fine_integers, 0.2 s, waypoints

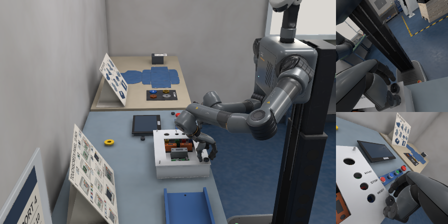R 411 -156 94, 0 0 -100, 38 -93 0, 35, tips 17 21 123, 26 72 124, 6 72 124, -13 41 62. L 411 151 95, -1 1 -100, 93 36 -1, 36, tips 17 -20 123, 26 -72 124, 6 -73 125, -13 -40 63. Base. Camera 685 1497 928, -7 -91 -41, -100 7 1
41097,-15623,9417,30796,6075,43,3504,1669,2079,12338,2585,7229,12422,560,7237,12402,-1329,4122,6194,41112,15068,9466,-17658,-25841,19,3627,1699,-1965,12342,2582,-7212,12445,560,-7272,12459,-1319,-4021,6277,0,0,0

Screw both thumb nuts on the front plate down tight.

41131,-15710,9557,27753,14654,48,3617,1647,2037,12337,2621,7250,12421,560,7218,12347,-1335,4044,6575,41103,15085,9770,-9493,-29826,66,3660,1692,-2036,12352,2619,-7235,12444,560,-7267,12456,-1316,-4012,6660,-3,1,-9
